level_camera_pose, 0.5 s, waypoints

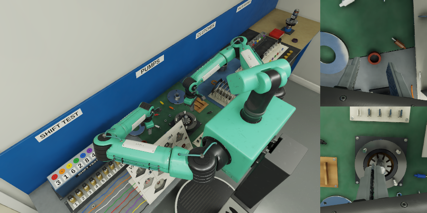R 189 1078 870, 14 99 -8, -54 1 -84, 3. L -101 1135 747, 0 100 0, 40 0 -92, 45. Base. Camera 1273, -2 77 64, 100 2 0
R547770467514599492446501416003 L475784437500600500540500408045 B500500500

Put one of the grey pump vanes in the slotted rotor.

R532777472521597490454500411000 L475783437500600500540500408045
